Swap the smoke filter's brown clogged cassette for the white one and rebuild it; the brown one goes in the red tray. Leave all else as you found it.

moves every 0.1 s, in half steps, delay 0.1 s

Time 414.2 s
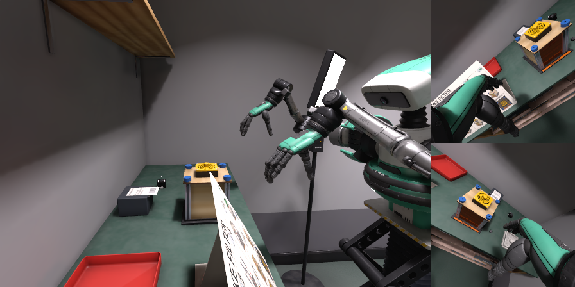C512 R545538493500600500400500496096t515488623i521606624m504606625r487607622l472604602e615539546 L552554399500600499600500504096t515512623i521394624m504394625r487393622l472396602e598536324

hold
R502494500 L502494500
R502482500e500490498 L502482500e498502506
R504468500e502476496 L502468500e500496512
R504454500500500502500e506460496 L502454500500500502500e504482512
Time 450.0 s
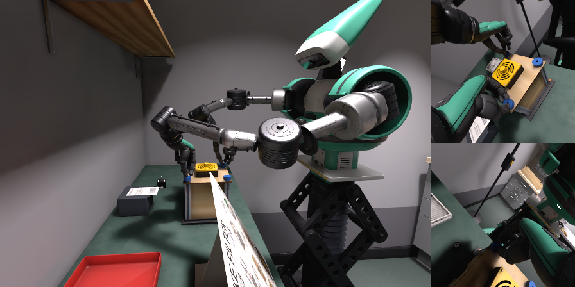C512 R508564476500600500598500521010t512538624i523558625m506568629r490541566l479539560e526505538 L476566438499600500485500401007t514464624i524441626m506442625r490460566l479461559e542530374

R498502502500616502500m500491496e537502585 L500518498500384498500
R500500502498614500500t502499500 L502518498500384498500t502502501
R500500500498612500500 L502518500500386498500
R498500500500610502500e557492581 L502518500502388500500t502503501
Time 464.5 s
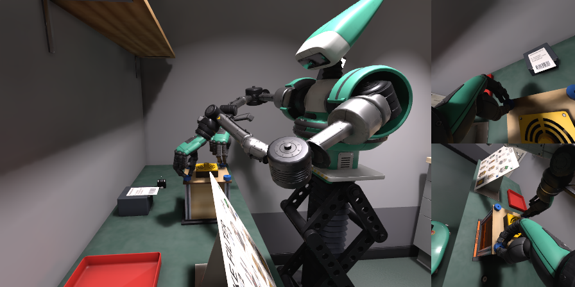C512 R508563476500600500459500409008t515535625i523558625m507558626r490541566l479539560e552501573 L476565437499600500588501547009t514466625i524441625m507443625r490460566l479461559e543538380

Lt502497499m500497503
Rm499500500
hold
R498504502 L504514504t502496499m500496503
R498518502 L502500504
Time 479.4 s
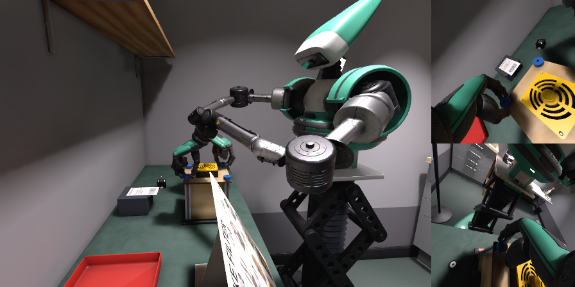C512 R507567477500600499595500469020t515528624i524562624m506565624r490542556l478541551e529501546 L476567438501600500596500472020t515471624i523437625m506435625r490457555l478458550e550535364

Rt500499500i500503500m500502500
hold
hold
R500492500500514500500
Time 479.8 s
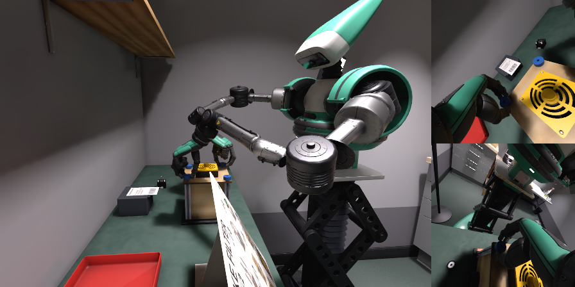C512 R507567476500600499595500469026t515524624i524565624m506566624r490542556l478541551e529501545 L476567438500600500596500472020t515471624i523437625m506435625r490457555l478458550e550535364

R500484500500528500500t500502499
R502474500500536500500e517486532
R502470500500536500500e518482530
R502480500502526500500i500501500r500500501
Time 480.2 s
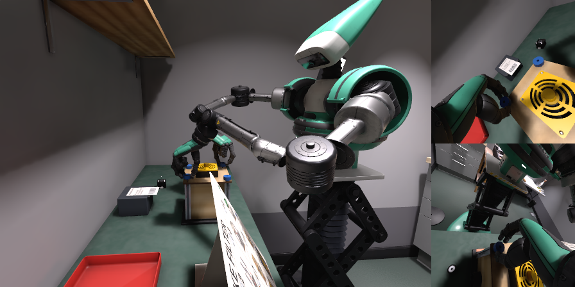C512 R507563476500600499587500451024t515526624i524565624m506566624r490542556l478541551e532499551 L476567438500600500596500472020t515471624i523437625m506435625r490457555l478458550e550535364

R500490500t500499501i500502501m500501501r500498503l500499504
Rt500498501i500503501m500502501r500498506l500499503
Ri500503501m500502501r500499504l501498506
L500500500
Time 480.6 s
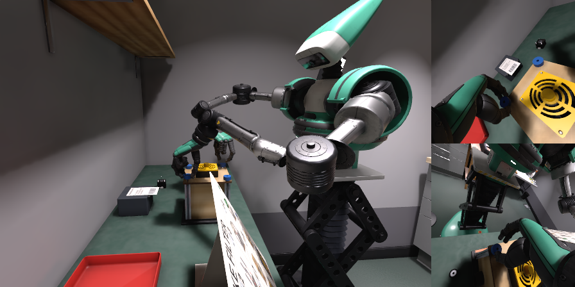C512 R507561476500600500583500444027t515525624i524567625m506568625r490540560l478540554e532498552 L476567438500600500596500472020t515471624i523437625m506435625r490457555l478458550e550535364

Rm500501500r500500502l501499504
hold
Rr500500502
Rt500503500i500497500m500498500r500500503l500500501
R500500500500502500500t500508500i500492500m500492500
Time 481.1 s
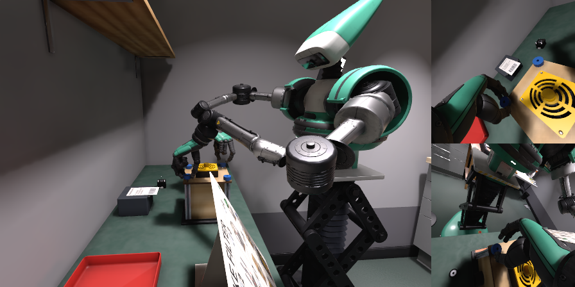C512 R507561476500600500583500445028t515525624i524568625m506569625r490540564l479539559e532498552 L476567438500600500596500472020t515471624i523437625m506435625r490457555l478458550e550535364

Rt500510500i500495500m500490500
R500502500500506500500t500505500i500494500m500495500
R500502500500508500500t500504500i500496500m500496500
R500502500500510500500t500503499i500496499m500498499
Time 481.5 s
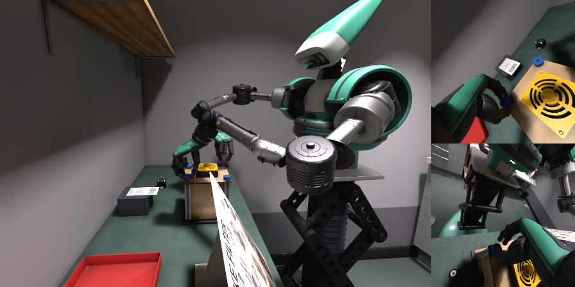C512 R507562476500600500581500442013t515533625i524561626m506560625r490540566l479539560e533499552 L476567438500600500596500472020t515471624i523437625m506435625r490457555l478458550e550535364

R500502500500512500500t500501500i500498500m500499500
R500502500500512502500t500503499i500498499m500499499
R500502500500512502500t500508498i499496499m500496499r500500498l500501498
R498502498500510500500t500501500i500499500m501500500r500500501l501500500
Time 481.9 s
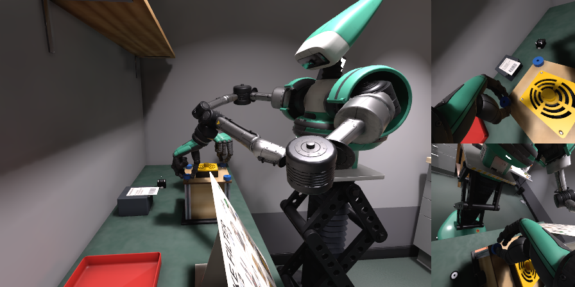C512 R507562476500600500577500436007t516536624i524557625m506558625r490540566l479539560e534499554 L476567438500600500596500472020t515471624i523437625m506435625r490457555l478458550e550535364

R498502500500508500500t500504499i500498500m500498500r500500499l500500499
R500500500500506500500t499495501i500502501m500502501r500500501l500500501
R500502500500506500500
R500514500
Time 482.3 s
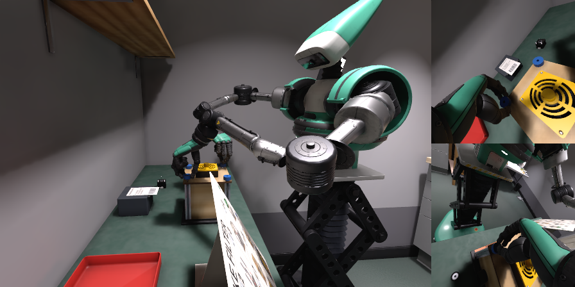C512 R507563476500600500573500431004t515538623i523557625m506557625r490540565l479539559e534499555 L476567438500600500596500472020t515471624i523437625m506435625r490457555l478458550e550535364

R502526500498496500500
R502522500498458500500e479510468
R500522502500414498500t500500501e460504430
R498522500500390496500e455508414
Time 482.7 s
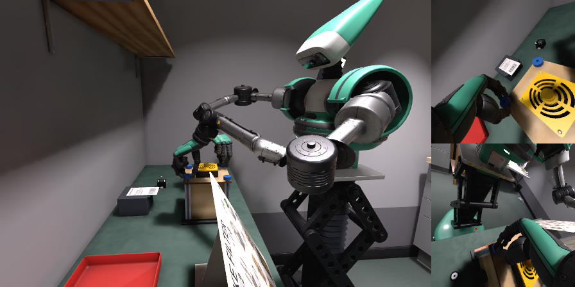C512 R507564476499600499584501446006t516536623i523558626m506557624r490540566l479539560e531500549 L477567438500600500596500472020t515471624i523437625m506435625r490457555l478458550e550535364

R498520498500384496500t498498502i501501500e461508412
R500520498500384496500t495495502m500503502e469508417
R500516498500388496500t492492502e478500428
R500504498500424496500t491491502m501504502e488498455
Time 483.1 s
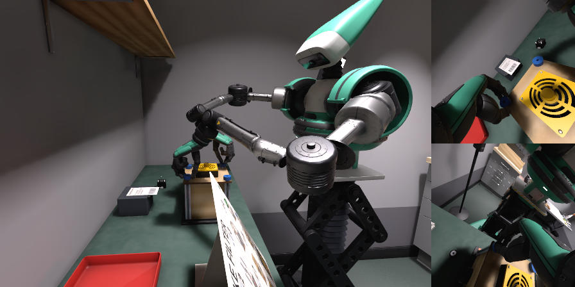C512 R507564476499600500597501524001t521542623i524559626m506557624r490540566l479539560e524499533 L477567438500600500596500472020t515471624i523437625m506435625r490457555l478458550e550534364

R500492498500472498500t490489502
R500490498500534500500t491490502e505494516
R500492500500584500500t497495501e514500547
R502498502500610500500t503502500m499499500e520506566
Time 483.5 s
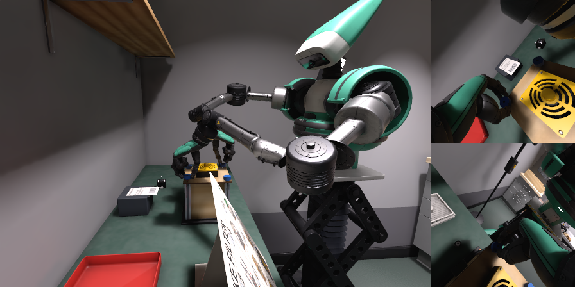C512 R507563475500600500596500528013t511531625i524559625m507560626r490540566l479539560e525498535 L476567438500600500596500472020t515471624i523437625m506435625r490457555l478458550e550535364

R502498502500614502500t504505499m499498499
R502500502500616502500e540502590
R502500500500616502500t502502499
R502500500500616500500e557494589
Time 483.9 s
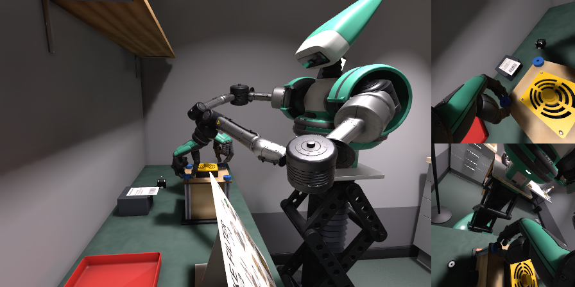C512 R507563476499600500586501449009t514535625i524559625m506559625r490540566l479539560e533499552 L477567438500600500596500472020t515471624i523437625m506435625r490457555l478458550e550535364

R500496500500616502500 Lt501487496m499507498
R502498500500614502500e566480574
R504498498500612502500
R502496498500600504500e552470545
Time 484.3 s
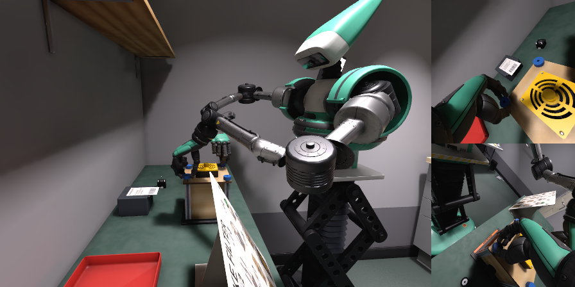C512 R507563476500600501521501402008t515535624i524559625m506559625r490540566l479539560e545495567 L476567438500600500596500472020t515471624i523437625m506436625r490457555l478458550e550534364

R500498498500586504500
R498500498500576502500
R498510498498554502500e513498511
R502522498
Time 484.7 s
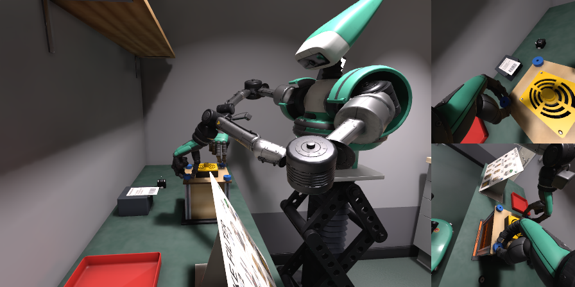C512 R507563476500600501462501407008t515535624i524559625m506559625r490540566l479539560e550491571 L476567438500600500596500472020t515471624i523437625m506436625r490457555l478458550e550535364

R502524500500484500500e494528501
R502522502502452498500t500501500m500502502e488542499
R502522504500432496500t501506499i499497499m500501501e482556494 Le500500498
R502522504500416496500t501512497i499494498m500499500r500500497l500500497e475564486
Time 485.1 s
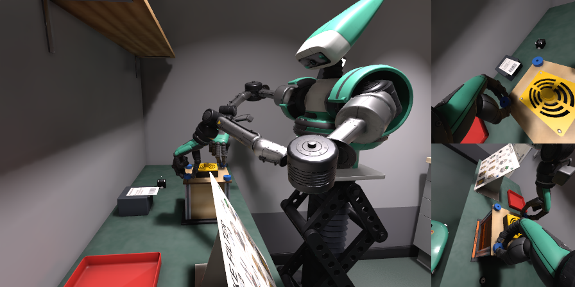C512 R507564475498600500477500403009t516533624i524559625m506556623r490540566l479539560e549498571 L477567438500600500596500472020t515471624i523437625m506436625r490457555l478458550e550534364

R500520502498400496500t501516495i498492497m500496499l501500497e457558464
R500520500499388494500r500500497e442540445
R500520498497382494500m500498500r500500497l501501498e432526424
R498518498496380496500t501512496i499494498m500501500l500500498e433520414 L496502498500500500500
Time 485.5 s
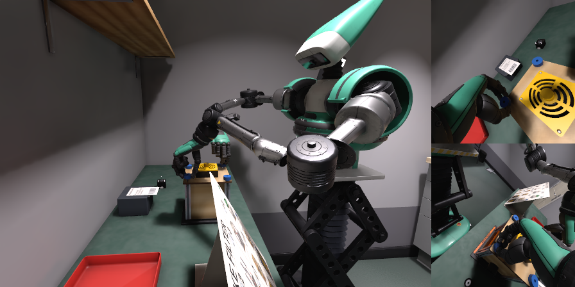C512 R507564476499600501546501411004t515536624i524558625m506553622r490540562l479539557e538506561 L477567438500600500596500472020t515471624i523437625m506436625r490457555l478458550e550534364

R498518496498382496500t501510497i499495499m500502501r500500497l500500498e439516411
R501516494498382496500t501508498m500502501r500500497l500500498e446506407
R501516494498382496500i499495499m500502501l500501498e455496410
R501516494498382496500t500507498r499501498l500501498e465494415
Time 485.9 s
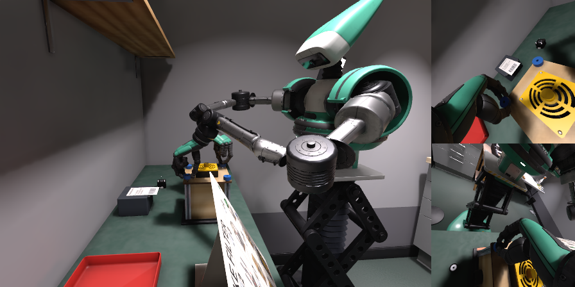C512 R507564476499600500597501475004t516536624i524558625m506554623r491540559l479540554e528505543 L477567438500600500596500472020t515471624i523437625m506436625r490457555l478458550e550535364

R501516494500382496500t500505498i499497498m500503501l500501498e473488419 Lt500487496
R503508494500406496500t500503499i499497499r500501499e483474440
R502492496500452496500r500501500l501500500e493474469
R502484496500510496500t500506499i498495499m500501501r500501501l500500501e502488502
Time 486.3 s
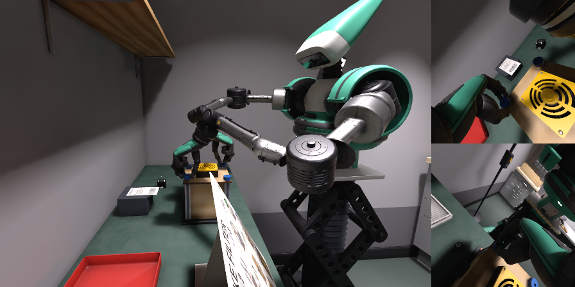C512 R506565476499600500590501544005t516537623i525559625m506555623r490541557l478541552e524501532 L476567438500600500596500472020t514471624i523437625m506435625r490457555l478458550e550534364

R502486498498566498500t500511496i498492497m500497499r500501500e509498533
R504496500500600500500t499496501i500502500m501502501r500499505l500499504e519504560
R504500502500612502500m501503502r500499504
R502500500500614502500
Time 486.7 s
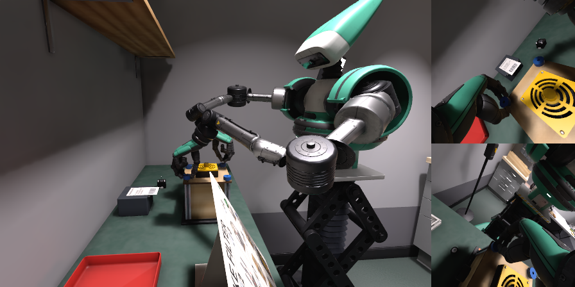C512 R507563476500600501600500496001t516540622i523556624m506556624r490541560l478540555e527501542 L476567438500600500596500472020t514471624i523437625m506435625r490457555l478458550e550534364

R502500500498616500500m500501501r500500502l500500502
R502498498498590500500r500500502
R502498498498546500500r500500502l500500502
Rr500500502
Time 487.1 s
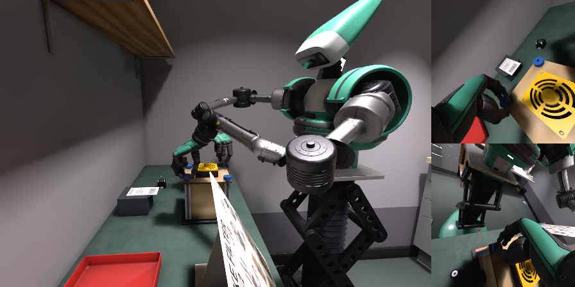C512 R507563476500600501573500432008t515535624i524558625m506558625r490541563l478540557e534503555 L476567438500600500596500472020t514471624i523437625m506435625r490457555l478458550e550534364

R500500498498502500500r500500502
Rl501500501
Rr500499501
Rl500499501
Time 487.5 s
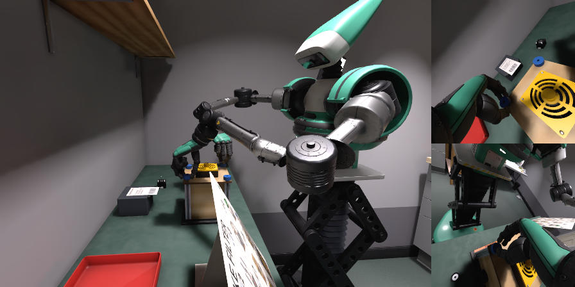C512 R507563475500600500572500430008t515535624i524558625m506558625r490541565l479540559e535503556 L476567438500600500596500472020t514471624i523437625m506435625r490457555l478458550e550534364

Rl500499501
Rt500496500i500504500m500504500
Rt500491500i500509500m500509500
Rt500488500i500512500m500512500
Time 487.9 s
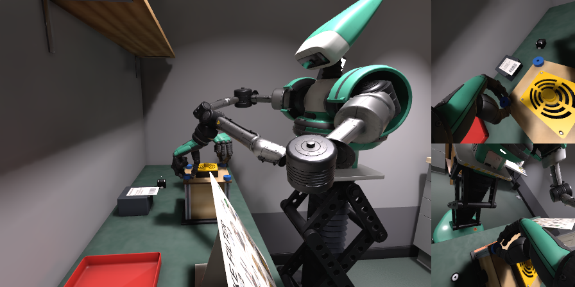C512 R507563476500600500572500430012t515533624i524560625m506561625r490540566l479539560e535503556 L476567438500600500596500472020t514471624i523437625m506435625r490457555l478458550e550534364

hold
hold
hold
R500500500
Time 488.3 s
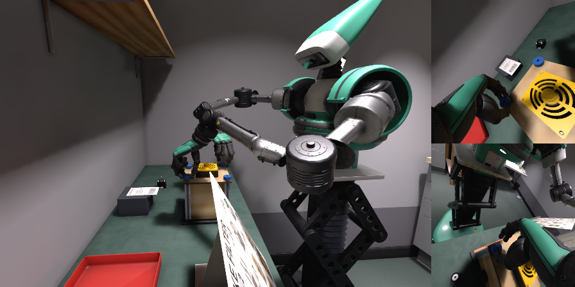C512 R507563476500600500572500430033t515523624i524571625m506571625r490540566l479539560e535503556 L476567438500600500596500472020t514471624i523437625m506435625r490457555l478458550e550534364

R500508500
R500516500
R502522500
R502520500
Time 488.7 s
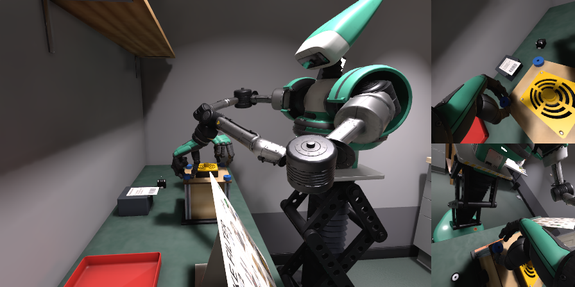C512 R507565476500600500572500431034t515522624i524571625m506571625r490540566l479539560e535504556 L476567438500600500596500472020t514471624i523437625m506435625r490457555l478458550e550534364

R502512500
R500504500
hold
hold
Rt500502501i500498501m500497500
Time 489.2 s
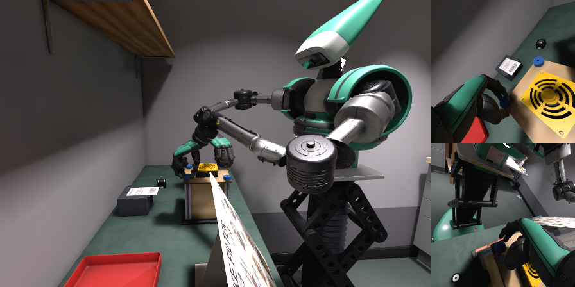C512 R507567476500600500572500430033t515523624i524571625m506571625r490540566l479539560e535505556 L476567438500600500596500472020t514471624i523437625m506435625r490457555l478458550e550534364

Rt500508501i500493501m500495500
Rt500510500i500490500m500495500
Rt500503500i500493500m500495500
Rt500500499i500496499m500495500
Rt501506498m500499499
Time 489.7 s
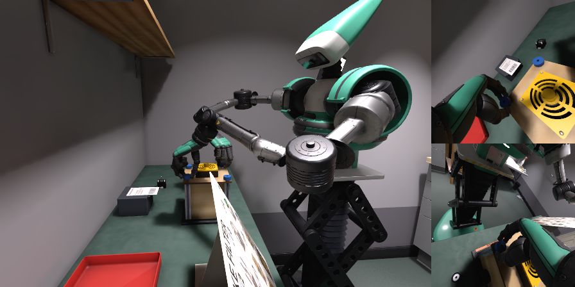C512 R507567476500600500572500430023t515526625i524563626m506565625r490540566l479539560e535505556 L476567438500600500596500472020t514471624i523437625m506435625r490457555l478458550e550534364

Rt501513497i499495498m500498498r500501498l500501498 Lt502487497i499507498
Rt502519495i499493498m500496497r500500497l501500497
R500498500500496500500t502519495i499492498m500495498r500500497l501500497
R502498498500484500500r500500497l501501497e491496487
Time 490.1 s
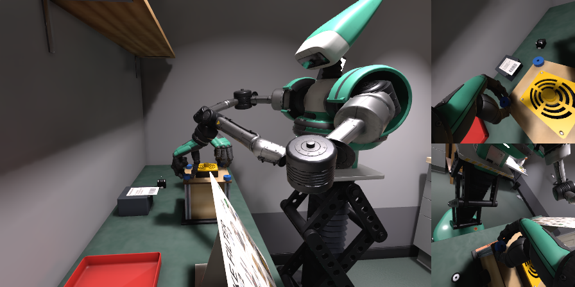C512 R507567476500600500572500431020t514528624i524563625m507563624r490540564l479539558e535505556 L476567438500600500596500472020t514471624i523437625m506436625r490457555l478458550e550534364

R502498498500468500500i498491497r500500497l501500498
R502498498500444500500r500500497l500500498
R500498498500430500500r500500497l500500498e469496443
R500494498500448498500
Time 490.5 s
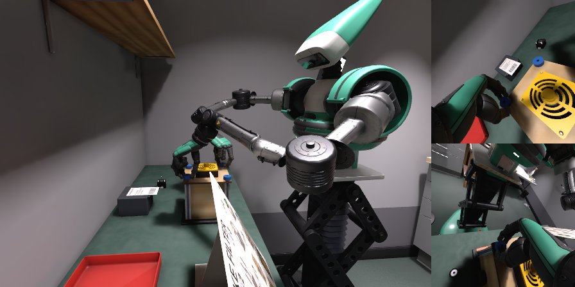C512 R507567476499600500589500454020t514528624i524563625m507563624r490540560l479540555e530505548 L476567438500600500596500472020t515471624i523437625m506436625r490457555l478458550e550534364

R500492498r500501497l500501498
R502496500500496500500
hold
Rm499495498r499501499l500501499
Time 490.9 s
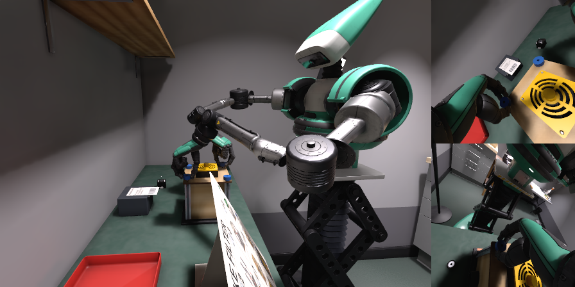C512 R507566476500600500595500469019t514528624i524563625m507563624r491541557l479541552e529504546 L476567438500600500596500472020t515471624i523437625m506436625r490457555l478458550e550534364

hold
hold
R500484500r500502499 L500484500
R502470502500502500500 L506468497500502500500
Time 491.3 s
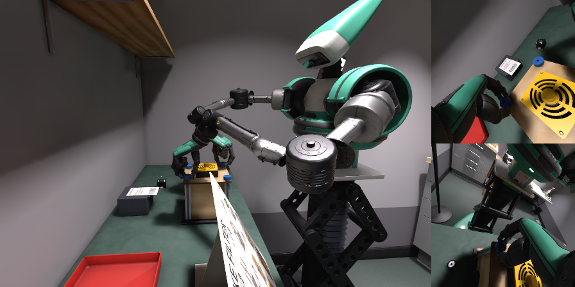C512 R507566476500600500595500469019t515529624i524563626m506563624r490542557l478541552e529504546 L476567438500600500596500472020t515471624i523437625m506436625r490457555l478458550e550534364

R506462521500512500500 L528462482500508500500
R512466543500524500500 L551468464500514500500
R518478570500532500500 L573478450500518500500
R525492588500534500500e567492590 L587490443500520500500
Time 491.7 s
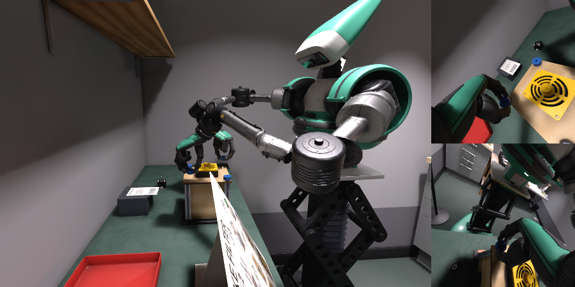C512 R508559482500600499591500459019t515529624i524563626m506563624r490543556l478542551e535502556 L483560433500600500594500465020t515471624i523437625m506436625r490457555l478458550e557531355

R528500597500536500500 L591498440500520500500
R526502595500536500500 L592502438500520498500
R523514586502536498500 L592506436500520498500
R520524574502536498500 L590512435500522498500
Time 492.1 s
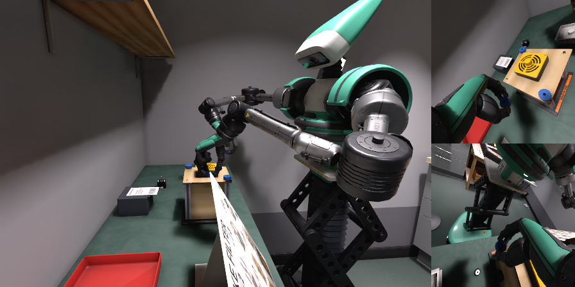C512 R513559501499600499577500436019t515529624i524563626m506563624r490543556l478542551e552502574 L502560421499600500588501452020t515471624i523437625m506436625r490457555l478458550e576526340

R517538560502534498500 L585526439500524498500
R514550549500534500500 L581544443500524498500
R511564537500536500500 L570564452500526498500
R506574527502536500500 L558582461500526498500
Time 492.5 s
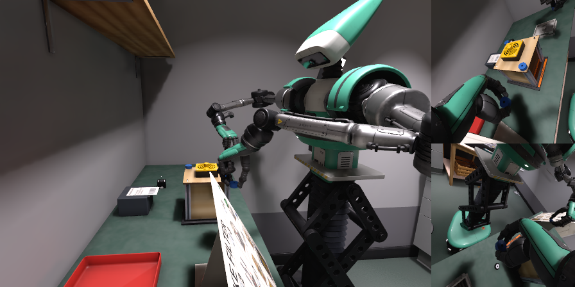C512 R517568514500600500558500419019t515529624i524563626m506563624r490543556l478542551e565506581 L520566408499600500579500438020t515471624i523437625m506436625r490457555l478458550e598512331

R503586512502534500500 L541596471500526498500
R502596504500536500500 L524604480500524500500
R502602500500536500500 L511608489500522500500
R502600500500534502500 L506608497500518500500
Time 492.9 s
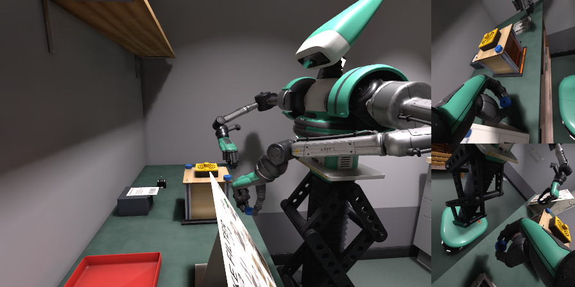C512 R517590516501600500532500405019t514529624i524563626m506563624r490543556l478542551e568510582 L527589403500600500564500424020t515471624i523437625m506436625r490457555l478458550e601514331

R502590500500528502500e490514495 L504598500500514500500
R502574500500520502500 L502584500498512500500
R500550500500510502500 L500558500
R500532498t503516496i498490497l500500499 L500532500
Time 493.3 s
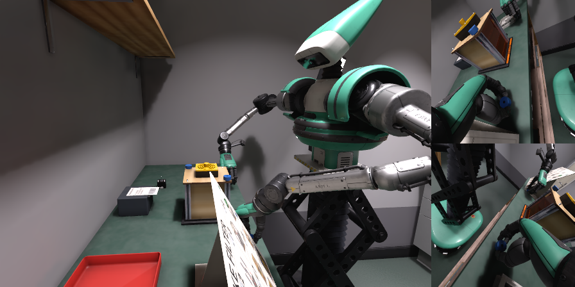C512 R517606516501600500517500402019t515529624i524563626m506563624r490543556l478542551e566513581 L528607403500600499558499418020t515471624i523437625m506436625r490457555l478458550e597523333

R500514498 L500514500
hold
L500504498500500500500t500486496i499506498
hold
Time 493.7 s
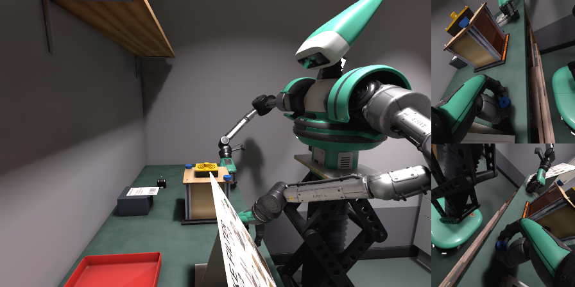C512 R517608516500600500517500402019t515529624i523563626m506563624r490543556l478542551e565513580 L528608403500600500558500418020t515471624i523437625m506436625r490457555l478458550e597524333

hold
Rt501512497i499492498m500496499 Lt500490497i500504499m500505498
Rt500504499i500497499m500499499 Lt500497499i500501499m500502499
Rt500499500i500501500m500501500 Lt500501500i500499500m500499500
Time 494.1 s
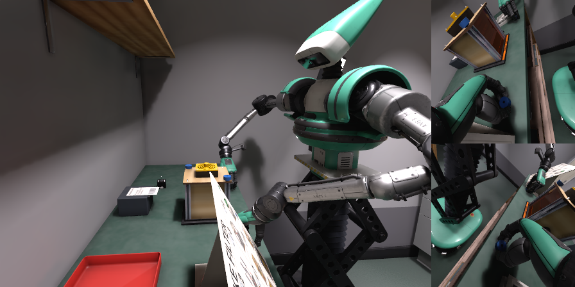C512 R517608516500600500517500402020t515528625i524563626m506563624r490543556l478541551e565513580 L528608403500600500558500418020t514472624i524437624m506436624r490457555l478458550e597524333

Rt500499500m500501500 Lt500501500i500499500m500499500
Rt500498500i500502500m500502500 Lt500501500i500498500m500498500
Rt500498500i500503500m500503500 Lt500502500i500498500m500497500
Rt500496500i500504500m500504500 Lt500503500i500497500
Ri499504500m500502500 Li500498500
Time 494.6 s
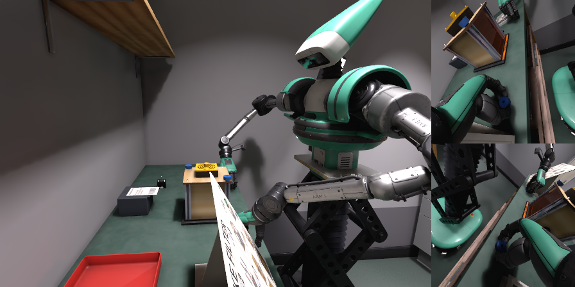C512 R517608516500600500517500402025t515526625i524566626m506566624r490543556l478541551e565513580 L528609403500600500558500418024t514473624i524434624m506433624r490457555l478458550e597524334

Rt501497500m500499500 Lt500504500i499500500
Rt501498500i500502500m500499500 Lt500504501i500501500
R500498500 L502498500t500504501
R500486500 L500484500t500504501
